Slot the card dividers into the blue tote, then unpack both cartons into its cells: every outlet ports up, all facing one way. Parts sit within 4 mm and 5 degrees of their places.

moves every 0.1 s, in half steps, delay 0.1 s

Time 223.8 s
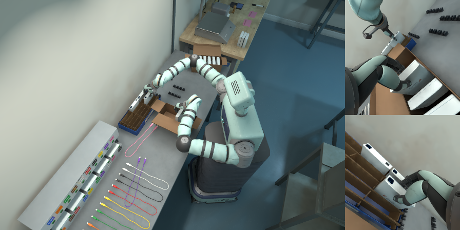C555 R469809515500600496412502548018t513524605i520554606m505555605e550756549 L526802472503600498588497453018t513476604i520446605m505446605e528757388

R503514497t502512496i499493498m500495498 L496422491507498498500e499470487
R503506497t501504499i500498499m500498499 L484442481512496495500e494494467
Rt500499500i500501500m500501500 L473462470519496493500
Rt500499500i500502500m500502500 L464470459524494488500
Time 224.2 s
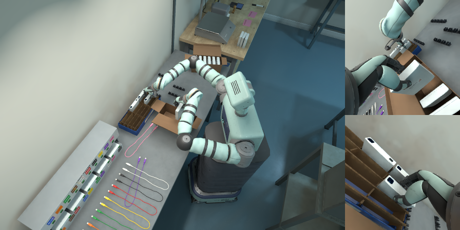C555 R469814514499600497413501549018t513523605i520554606m505554605e549758549 L524783470505600503589497454018t513476604i520446605m505446605e528749384

Rt500499500i500502500m500502500 L459470453529492485500
Rt500498500i500502500m500503500 L455470452531492486500
R502494501t500495500i500506500m500505500 L455472452531490486500
R502484501t500495500m500505500 L455478452531490486500
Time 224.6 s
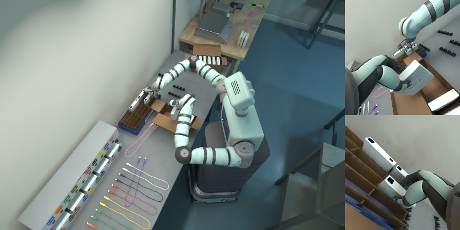C555 R469814514499600497413501549023t513521605i520556606m505557605e549758549 L515777461514596524591498458018t513476604i520446605m505446605e526756369

R503470497 L455482452533492486500
R503462488496500501500 L456486450533492486500e515562446
R503460480489498503500 L458492451531490486500
R505466468479498507500 L457496453531490486500
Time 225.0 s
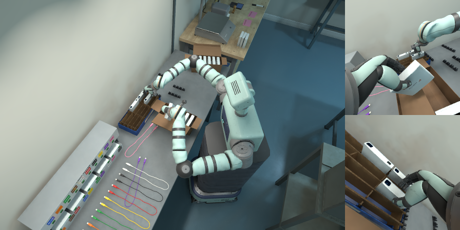C555 R469809514499600496413501549032t513517605i520562606m505562605e550756549 L505773452521585548593497464018t512476604i520446605m505446605e529767355

R505472458473498507500 L457500453531492486500
R507474452469498508500 L457502453533492486500
R506476448466498509500 L455502452533490486500
R505474445464498511500 L457502453531490486500
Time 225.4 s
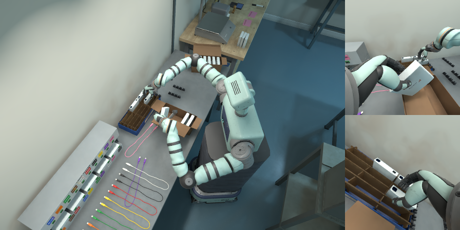C555 R469803505494597477412506547032t513517605i520562606m505562605e552755551 L495773442526569568595495469018t512476604i520446605m505446605e534779346

R507474446464498511500e505500504 L457502453531490486500
R506474448466498509500 L456504455531490486500
R506474448466498509500 L456508455533492486500
R506476448464498511500 L458512455533492486500
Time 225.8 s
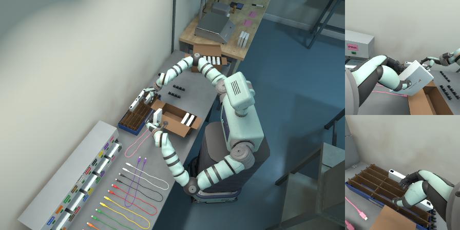C555 R470799494488589455411511544032t513517605i520562606m505562605e554755552 L486773434527550582596491474018t512476604i520446605m505446605e539788342

R507478446464496511500 L458512455531490486500
R505476445464496511500 L458512455531490486500e517540513
R505476445464498509500 L458514457531490486500
R506476448466498509500 L463514463528492487500
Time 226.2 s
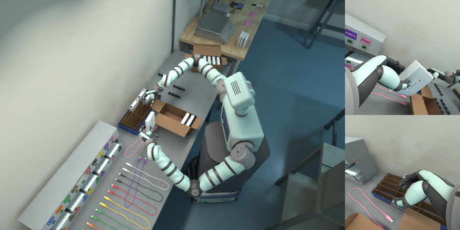C555 R471793480483570431409515538032t513517605i520562606m505562605e554758553 L475775423525523594597486478018t512476604i520446605m505446605e544797342

R507476446466498511500 L468512466525492490500
R507478446464498511500 L478506475519494493500
R505478445464498511500 L488504484512496495500
R505478445466498511500
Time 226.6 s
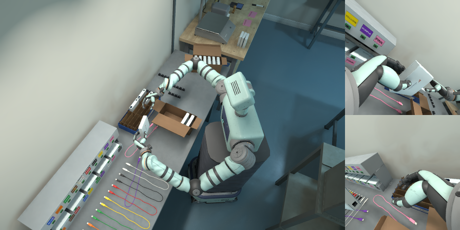C555 R471788468480548415407518532032t513517605i520562606m505562605e553764552 L467778416521503598596482480018t512476604i520446605m505446605e545802345

R507480444466496509500
R505480443464496509500
R505480445466498511500 L502496499
R506480450468500510500
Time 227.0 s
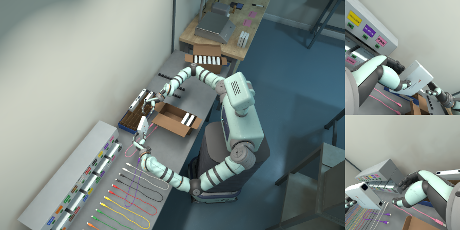C555 R472783455480523405405519525032t513517605i520562606m505562605e551777547 L466778415520501598596482480018t512476604i520446605m505446605e546802345

R504482455473500509500
R503486468479498507500
R503490480487498503500
R504494493493500502500
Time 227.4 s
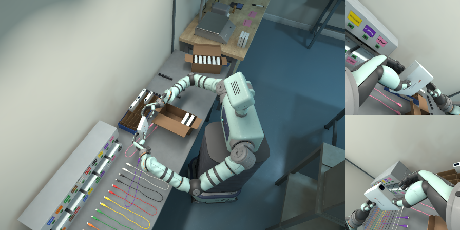C555 R472779446480502402404518520032t513517605i520562606m505562605e549792540 L466778415520501598596482480018t512476604i520446605m505446605e546802345

R503496497 Lt502486496i499507498m500507497
hold
hold
hold
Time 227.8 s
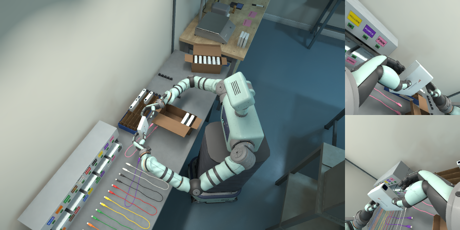C555 R473778445480499402404518520032t513517605i520562606m505562605e549794538 L466778415520501598596482480018t513476604i519446605m506446605e546802345

hold
hold
L504494501
hold
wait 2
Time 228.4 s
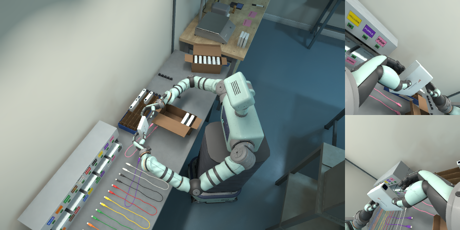C555 R473778445480499402404518520032t513517605i520562606m505562605e549794538 L466778415520501598596482480018t513476604i519446605m506446605e546802345

R503502488496502501500
R500506477492502500500
R496506468492502500500e491532464
R496504462493502502500t500505500i500495500m500497500e488530459
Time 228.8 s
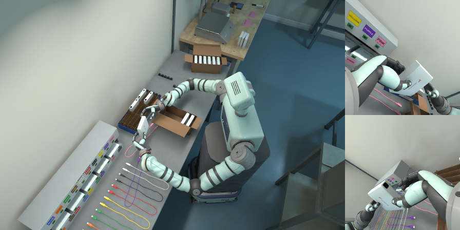C555 R472779442479495402404519520032t513517605i520562606m505562605e549798535 L466778415520501598596482481018t513476604i519446605m506446605e546802345

R497500464t500507500i500493500m500495500
R497498472498500499500t500507500i500493500m500495500
R500496484t500506500i500493500m500495500
Rt500503500i500493500m500495500
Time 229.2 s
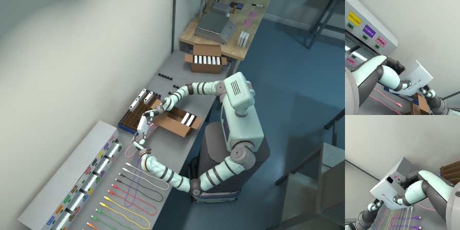C555 R471780435479493403404519520021t513522605i520556606m505557605e547803528 L466778415520501598596482480018t513476604i519446605m506446605e546802345

Rt500500499i499498499m500495500
Rt500503499i499496499m500499500
Rt501510498i499494498m500499499
Rt501516496i499492498m500497498
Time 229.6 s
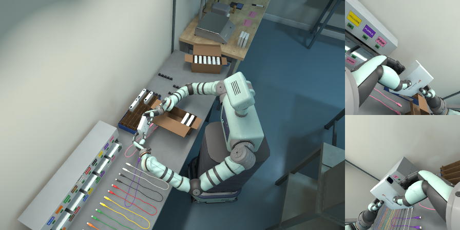C555 R471780435478493403404519520020t512522605i520554606m506554606e546803527 L467778415520501598596482480018t513476604i519446605m506446605e546802345

Rt502519494i499490497m499494497 Lt501490497i500505499m499505498
Rt502517495 Lt500496499i500502499m500502499
Ri498489497 Lt500501500i500499500m500499500
Lt500501500i500498500
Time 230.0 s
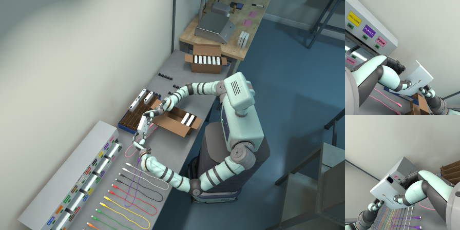C555 R471780435478493403404519520017t513524605i521554606m505555605e546803527 L466778415520501598596482480019t512477604i520446605m506445605e546802345

Lt500502500i500498500m500498500
Lt501502500i500497500m500498500
Lt501504500i500496500m500496500
Lt500503500
